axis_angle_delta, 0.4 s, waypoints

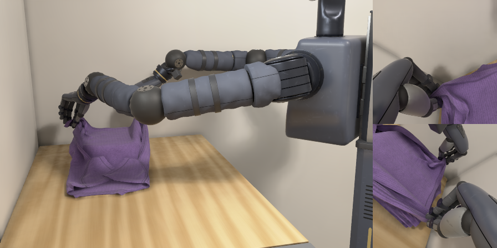R 661 114 917, 20 2 -98, 57 81 13, 0, tips 14 41 125, 22 50 126, 5 50 125, -13 47 121, -27 49 109. L 785 306 908, 42 10 -90, -87 35 -36, 0, tips 14 -34 126, 21 -50 126, 3 -49 126, -13 -47 122, -27 -49 109. Base. Camera -370 1177 1226, 60 -77 -23, -79 -61 -2

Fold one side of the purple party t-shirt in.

right position: 1.8 1.7 0.4; rotation: 0.26 -0.95 -0.18 4.9; gripper: 0.0; thumb: 0.5 3.3 -1.7; index: -0.3 -1.9 -0.9; middle: 0.1 -0.8 -0.4; ring: 0.0 0.1 0.0; little: 0.0 0.0 0.0
left position: -1.0 -1.7 0.2; rotation: -0.88 0.12 -0.47 1.1; gripper: 0.0; thumb: 0.2 -2.1 -0.7; index: -0.2 1.2 -0.5; middle: 0.1 0.7 -0.4; ring: 0.0 0.0 0.0; little: 0.0 0.0 0.0
base: 0.0 0.0 0.0
